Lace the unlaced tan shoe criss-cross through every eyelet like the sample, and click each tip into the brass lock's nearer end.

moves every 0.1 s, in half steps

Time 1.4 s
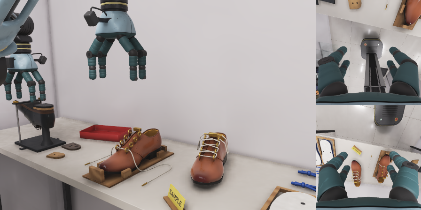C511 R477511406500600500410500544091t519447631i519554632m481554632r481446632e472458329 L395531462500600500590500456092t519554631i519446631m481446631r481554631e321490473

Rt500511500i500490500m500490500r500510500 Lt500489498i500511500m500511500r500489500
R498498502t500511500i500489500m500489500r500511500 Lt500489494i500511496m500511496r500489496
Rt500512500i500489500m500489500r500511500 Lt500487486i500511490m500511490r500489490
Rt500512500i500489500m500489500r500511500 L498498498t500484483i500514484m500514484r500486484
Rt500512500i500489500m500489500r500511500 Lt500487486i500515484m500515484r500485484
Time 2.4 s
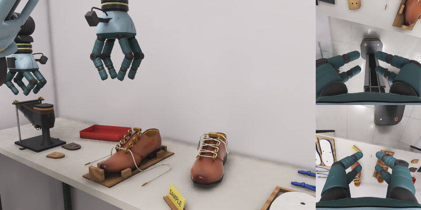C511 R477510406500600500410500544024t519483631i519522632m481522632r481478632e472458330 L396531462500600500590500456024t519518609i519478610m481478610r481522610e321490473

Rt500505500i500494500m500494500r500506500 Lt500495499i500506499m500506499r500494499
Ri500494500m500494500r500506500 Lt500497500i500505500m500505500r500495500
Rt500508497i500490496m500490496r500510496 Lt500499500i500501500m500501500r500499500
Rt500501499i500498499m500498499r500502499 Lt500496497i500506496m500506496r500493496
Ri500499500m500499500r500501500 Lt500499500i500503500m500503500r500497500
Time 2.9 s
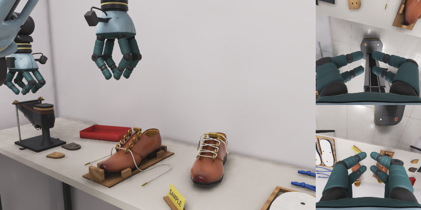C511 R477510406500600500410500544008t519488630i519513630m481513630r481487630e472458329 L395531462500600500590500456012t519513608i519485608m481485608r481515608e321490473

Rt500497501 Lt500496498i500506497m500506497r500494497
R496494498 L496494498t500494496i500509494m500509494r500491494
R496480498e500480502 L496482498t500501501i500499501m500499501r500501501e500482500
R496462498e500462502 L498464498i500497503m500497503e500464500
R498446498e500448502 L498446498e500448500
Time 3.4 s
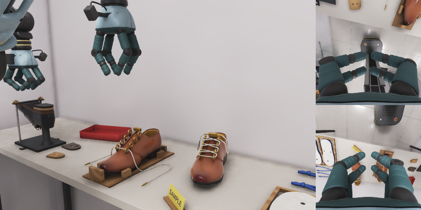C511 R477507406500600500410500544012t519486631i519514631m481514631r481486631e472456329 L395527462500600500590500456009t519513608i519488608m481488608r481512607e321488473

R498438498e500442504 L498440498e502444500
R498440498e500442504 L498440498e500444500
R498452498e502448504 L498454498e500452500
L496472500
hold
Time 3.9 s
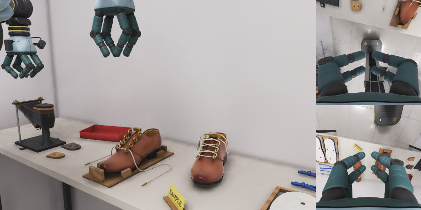C511 R477498406500600500410500544012t519486631i519514631m481514631r481486631e472445329 L395518462500600500590500456011t519514609i519486609m481486609r481514609e321478473

hold
L498498498
L498498498
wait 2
B500500499
B503500493
B508501483
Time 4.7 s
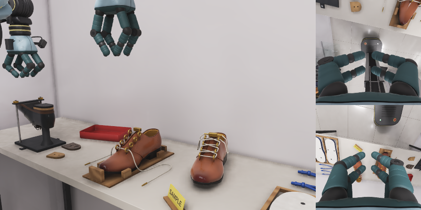C511 R477497405500600500411500546012t519486631i519514631m481514631r481486631e472445329 L397518462500600500589500454011t519514609i519486609m481486609r481514609e322477474

B513501472
R500500504 B518501461
B523501452
B527501443
B529501436
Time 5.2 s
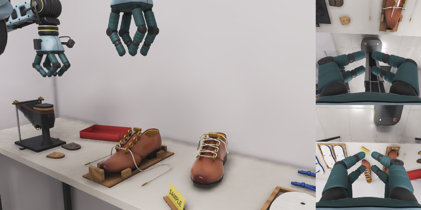C511 R488497396500600500420500561012t519486631i519514631m481514631r481486631e470445322 L419518466500600500580500439011t519514609i519486609m481486609r481514609e345477489

B532500430
B534500426
B535500423
B535501423
B535501424
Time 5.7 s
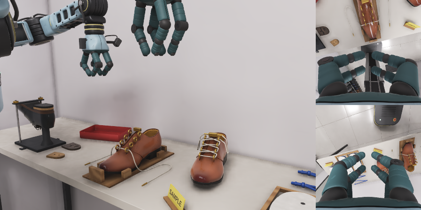C511 R502497375500600500441500581012t519486631i519514631m481514631r481486631e463445310 L456518463500600500559500419011t519514609i519486609m481486609r481514609e390477506

B534501426
B532500430
B530501436
B526501443
B522501452
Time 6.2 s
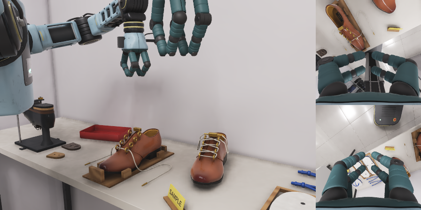C511 R508497356500600500463500593012t519486631i519514631m481514631r481486631e454445302 L485518452500600500537500407011t519514609i519486609m481486609r481514609e434477510

B518501462
B513501472
B508500483
B503500493
hold
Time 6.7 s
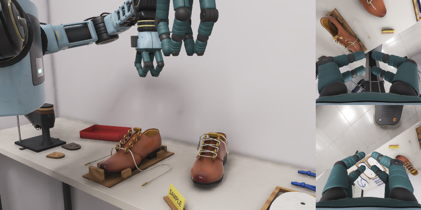C511 R509497349500600500470500595012t519486631i519514631m481514631r481486631e451445299 L493518447500600500530500405011t519514609i519486609m481486609r481514609e450477508

hold
hold
hold
hold
hold
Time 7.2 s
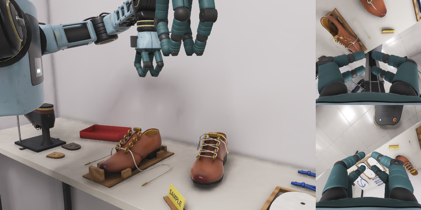C511 R509497350500600500470500595012t519486631i519514631m481514631r481486631e451445300 L493518447500600500531500405011t519514609i519486609m481486609r481514609e449477508

hold
hold
R498498498
R503500490504494498500
R513502471510486497500
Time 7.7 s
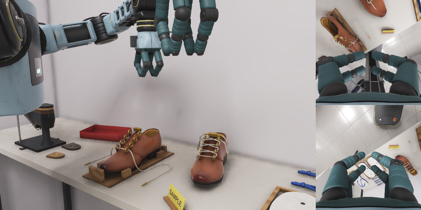C511 R510497349500600501468499595012t519486631i519514631m481514631r481486631e451445299 L493518447500600500530500405011t519514609i519486609m481486609r481514609e449477509

R521508452516474494500e494552458
R531520432521460492500e497578446
R537540426525444489500e504604441
R545564433529426489500e518630442
R552590455529406485500e542648456
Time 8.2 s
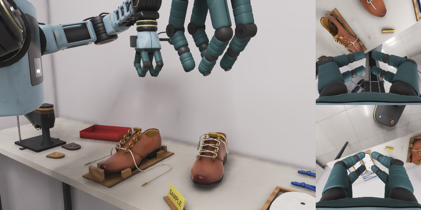C511 R517504336503598519438486577012t519486631i519514631m481514631r481486631e450462288 L493518447500600500530500405011t519514609i519486609m481486609r481514609e449477509

R558610492526386483500e568660475
R560622538522368478500
R561622586515354474500e620652534
R559610625507344469500e633618565
R554586653496336464500e640586592
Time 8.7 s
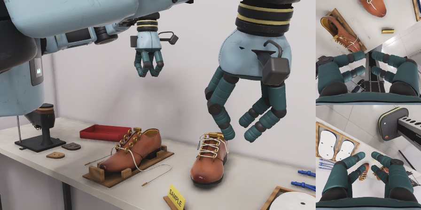C511 R530527347492595531400493493012t519486631i519514631m481514631r481486631e468492289 L493518447500600500530500405011t519514609i519486609m481486609r481514609e449477509

R547560664488336461500e638546611
R538536661480344462500e625516618
R530516642474360464500e604492614
R524502616472380467500e583472602
R517494589475406472500e559472583
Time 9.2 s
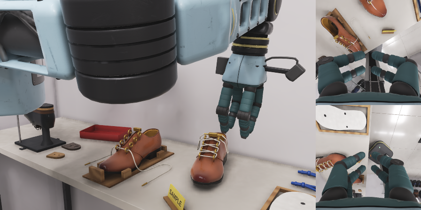C511 R537534375494599508451504413012t519486631i519514631m481514631r481486631e492497311 L493518448500600500530500405011t519514609i519486609m481486609r481514609e449477509

R510492559480434480500e538474558
R505492534487462487500
hold
hold
hold
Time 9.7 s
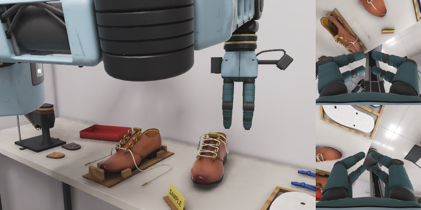C511 R539533380500600500472500404012t519486631i519514631m481514631r481486631e497493318 L493518447500600500530500405011t519514609i519486609m481486609r481514609e449477509

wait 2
L495502494496502500500
L490506481488508505500e500506502
L484512461475516509500e500508502
L476514438459524512500e498510504
L469512415441530516500e495514509
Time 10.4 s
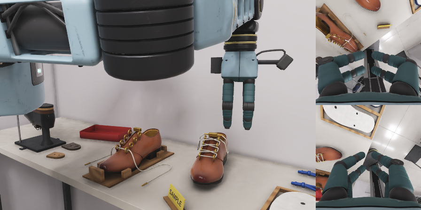C511 R539533380500600500472500404012t519486631i519514631m481514631r481486631e497493318 L491519442496599489524491403011t519514609i519486609m481486609r481514609e449478509

L465502393423532516500e493518511
L465486375407530515500e493522511
L474462366393522511500e489526515
L494436366380508504500e489532515
L528414379373486499500e488540517
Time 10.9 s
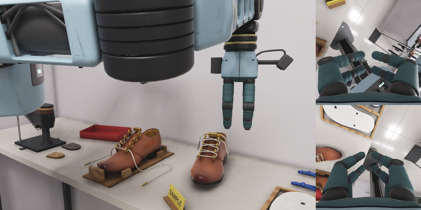C511 R539533380500600500472500404012t519486631i519514631m481514631r481486631e497493318 L485515416480574436509436423011t519514609i519486609m481486609r481514609e448482511

Re500496500 L571402408375460493500e484540520
Re500496500 L620408450386432489500e482542520
L665436499407404491500e480542522
L694486553434384499500e478544520
L694548589465374514500e484540516
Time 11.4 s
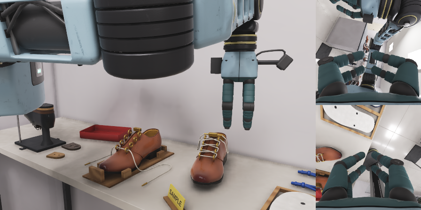C511 R539533380500600500472500404012t519486631i519514631m481514631r481486631e497493318 L509498405521511403520402493011t519514609i519486609m481486609r481514609e445489514

L656604595497380532500e492532505
Re502506504 L596644573523400552500e505522493
L534664555549422563500e516510484
L490670559569442569500e518502484
L458666581583460570500e515498486
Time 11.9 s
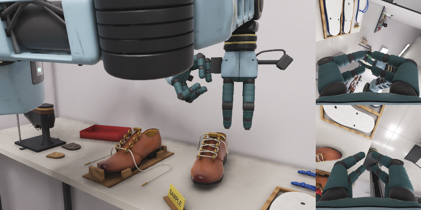C511 R539533380500600500472500404012t519486631i519514631m481514631r481486631e497493318 L531523420570536439548412503011t519514609i519486609m481486609r481514609e445493514

L430654600592476571500e511494491
L404630608590494573500e507496493
L386604604584508576500e507498493
L375578591572520575500e506496495
L373554577559526570500e506494495
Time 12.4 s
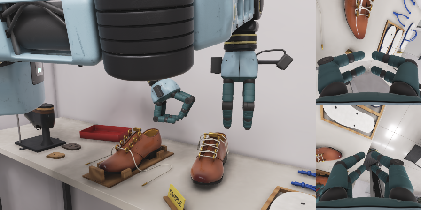C511 R539533380500600500472500404012t519486631i519514631m481514631r481486631e497493318 L514550441542589481582454465011t519514609i519486609m481486609r481514609e446492513

L384534564549528565500e507498493
L399516550538528556500e509500491
L419506538527524546500e507498493
L440502526517518532500e506498495
Re502502502 L465500516510510521500e503500494
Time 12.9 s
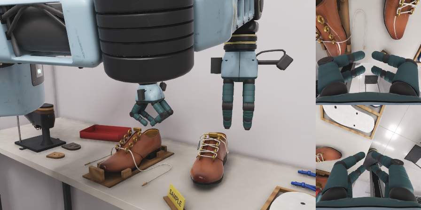C511 R539533380500600500472500404012t519486631i519514631m481514631r481486631e497494318 L494555452507600501583495444011t519514609i519486609m481486609r481514609e446492513

L481498508e504504496
Le504504496
hold
R496500500
hold
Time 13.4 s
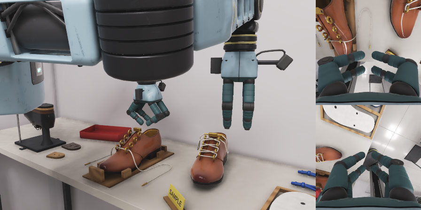C511 R539533380500600500472500404012t519486631i519514631m481514631r481486631e497493318 L492555453502600503582500443011t519514609i519486609m481486609r481514609e447492513

L498500500
L502516498500502498500
L508540495500504498500
L510576495500506500500
L506608495
L500628498
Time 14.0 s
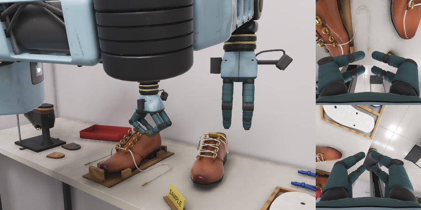C511 R539533380500600500472500404012t519486631i519514631m481514631r481486631e497493318 L494565452501600503580500441011t519514609i519486609m481486609r481514609e448497511

L496634500e506556481
L496618500
L496594500
L496562500
L496534500
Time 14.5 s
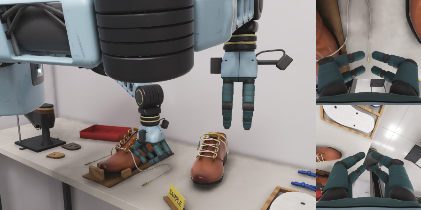C511 R539533380500600500472500404012t519486631i519514631m481514631r481486631e497494318 L494587452501600503580501440011t519514609i519486609m481486609r481514609e449506508

hold
hold
hold
L498500500
hold
L498506500
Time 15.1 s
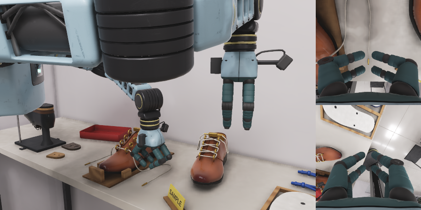C511 R539533380500600500472500404012t519486631i519514631m481514631r481486631e497494318 L494589452502600503580500440011t519514609i519486609m481486609r481514609e449507507

L498516500
L498534500
L498550498
L498556498
L498552498
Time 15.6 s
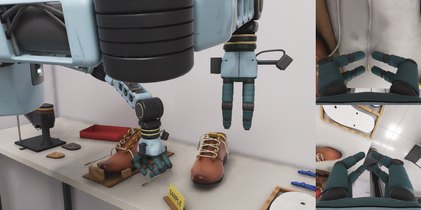C511 R539533380500600500472500404012t519486631i519514631m481514631r481486631e497494318 L494597451501600503580500440011t519514609i519486609m481486609r481514609e449511505

L498540500
L498526502
L498516500
hold
hold
L498502500
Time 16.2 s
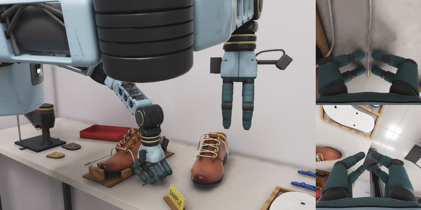C511 R539533380500600500472500404012t519486631i519514631m481514631r481486631e497494318 L494601451502600502580500440011t519514609i519486609m481486608r481514608e449513504

Lr500501501
hold
Lt500499500i500501500m500500501r500500501
Lt500495500i500505500m500504501r500496501
hold
Lt500495500i500505500m500504501r500496501
Lt500495500i500505500m500504501r500496501
Lt500495500i500505500m500504501r500496501
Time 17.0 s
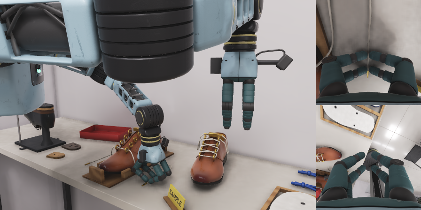C511 R539533380500600500472500404012t519486631i519514631m481514631r481486631e497494318 L494601451502600502580500440000t519508609i519491609m481491608r481509608e449513504

Li500505500m500504501r500496501
L498504500t500499499i500502499m500501500r500499500
Lt500496497i500507496m500505497r500495497
Lt500493494i500511491m500509493r500491493
Lt500492494i500512491m500511492r500489492
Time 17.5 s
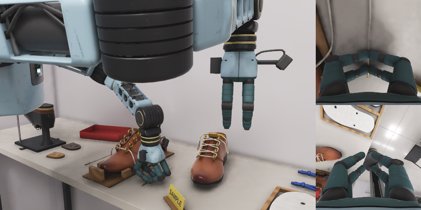C511 R539533380500600500472500404012t519486631i519514631m481514631r481486631e497494318 L494601451502600503580500440000t519505609i519494609m481494608r481506608e449513504

hold
L496502502
Li500511491
hold
L498500500
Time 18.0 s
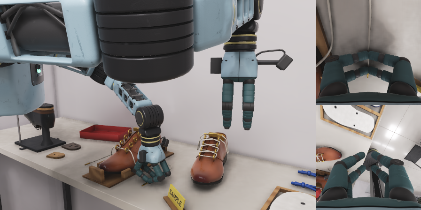C511 R539533380500600500472500404012t519486631i519514631m481514631r481486631e497494318 L494601451502600503580500440000t519505609i519494609m481494608r481506608e449513504

L498494500
L496486502
L496476502
L496468500
L498464500500490500500
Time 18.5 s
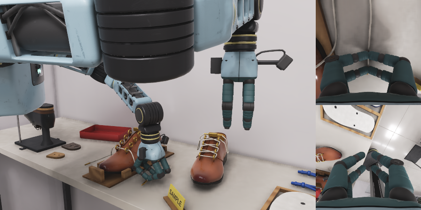C511 R539533380500600500472500404012t519486631i519514631m481514631r481486631e497494318 L494598452502600503580500440000t519505609i519494609m481494608r481506608e449512505

L500462502498472500500
L503454506496446500500
L505446508496422500500
L501442508496402502500
L499446510496388502500
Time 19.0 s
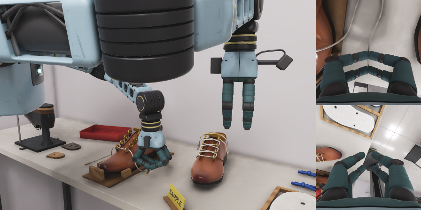C511 R539533380500600500472500404012t519486631i519514631m481514631r481486631e497494318 L494589452501600501597499475000t519505609i519494609m481494608r481506608e447510508

L495450513496382500500e488490517
L493456515498376500500
L493458513500374500500
L495460509500372500500
L497460506500372500500
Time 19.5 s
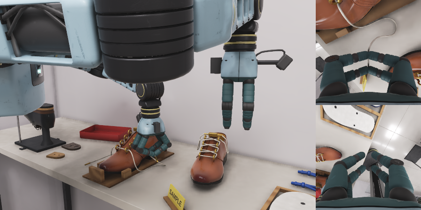C511 R539533380500600500472500404012t519486631i519514631m481514631r481486631e497494318 L494580455500600500583500556000t519505608i519494609m481494608r481506608e444509511

L498462504500372500500
L496466504500372500500
L492470505500372500500e494500505
L491476507498372500500e491500507
L491480507498372500500
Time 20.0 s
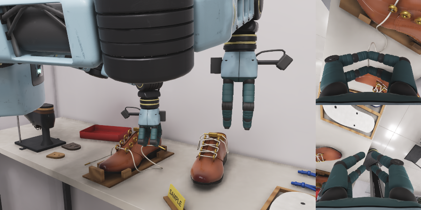C511 R539533380500600500472500404012t519486631i519514631m481514631r481486631e497494318 L493573456501600500509500600000t519505608i519494609m481494608r481506608e443509513

L491482509498372500500
L493482511500372500500
L495484511500384500500
L499488510500402500500
L499492508500430500500
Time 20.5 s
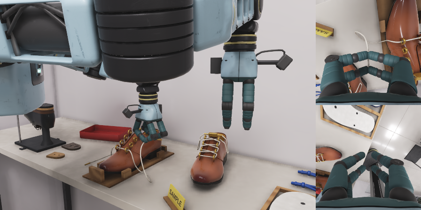C511 R539533380500600500472500404012t519486631i519514631m481514631r481486631e497494318 L492570457500600500432500574000t519505608i519494609m481495608r481505608e440511514

hold
L498498502500482500500
L498498500
hold
hold
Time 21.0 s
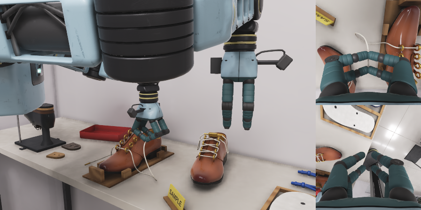C511 R539533380500600500472500404012t519486631i519514631m481514631r481486631e497494318 L493570458500600500420500561000t519505608i519494609m481495608r481505608e440511514

hold
hold
hold
hold
hold
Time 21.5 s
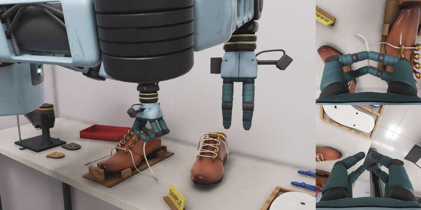C511 R539533380500600500472500404012t519486631i519514631m481514631r481486631e497494318 L493570458500600500421500561000t519505608i519494609m481495608r481505608e440511514

hold
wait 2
L498498498 B500500501
L500498496 B500500503
L501498494500502500500 B500500505
L505500491 B500500507
